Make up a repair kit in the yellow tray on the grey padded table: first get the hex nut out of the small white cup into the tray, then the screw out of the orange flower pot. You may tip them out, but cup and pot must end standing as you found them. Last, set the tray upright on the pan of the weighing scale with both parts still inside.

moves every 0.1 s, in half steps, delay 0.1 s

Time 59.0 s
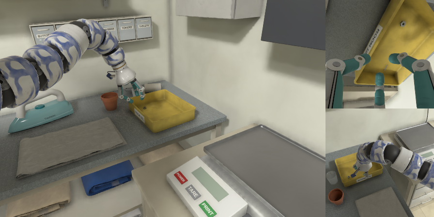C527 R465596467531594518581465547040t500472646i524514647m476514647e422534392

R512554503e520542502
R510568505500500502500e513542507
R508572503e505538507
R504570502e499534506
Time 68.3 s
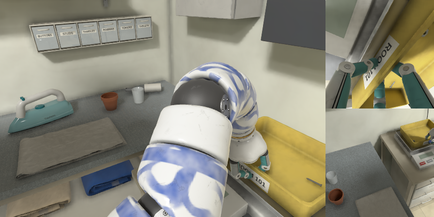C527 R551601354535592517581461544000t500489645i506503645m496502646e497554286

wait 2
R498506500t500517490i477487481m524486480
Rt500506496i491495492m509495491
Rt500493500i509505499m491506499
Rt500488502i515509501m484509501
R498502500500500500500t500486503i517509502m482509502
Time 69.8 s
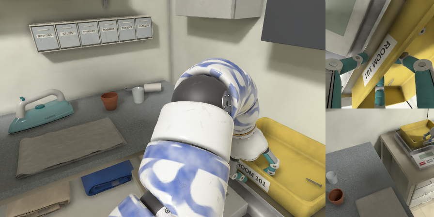C527 R552598354535592517581461544046t500467647i526515646m475515647e498553286

R492400499t500481500i520511500m480511500
R492394497e530432503
R490392495498500500500e526422500
R492398495i505503500e524418496
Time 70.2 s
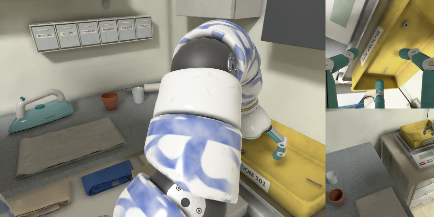C527 R551583354535592517581461544084t500448647i543525647m458525647e501545286

R490414495m498501500e520422496
R492434495
hold
hold
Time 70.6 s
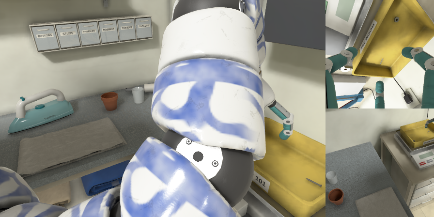C527 R550570353536592516581461545089t500447647i546526647m455526647e505532285

hold
R498496500
hold
hold
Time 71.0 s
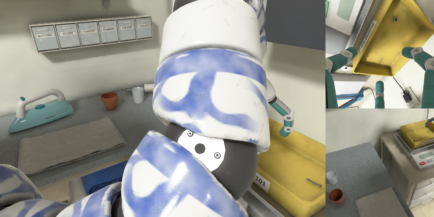C527 R550569353535592516581461545089t500447647i546526647m455526647e506530285

hold
hold
hold
hold
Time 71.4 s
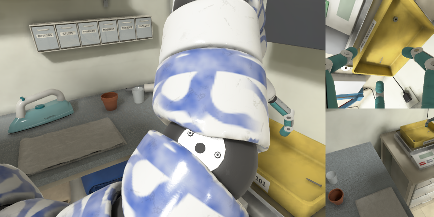C527 R550569353535592517581461545089t500447647i546526647m455526647e506530285

hold
hold
hold
hold
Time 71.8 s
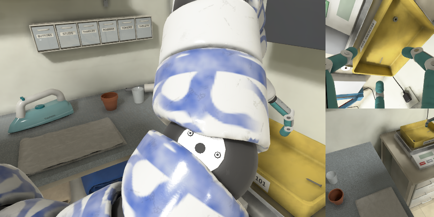C527 R550569353535592517581461545089t500447647i546526647m455526647e506530285

done
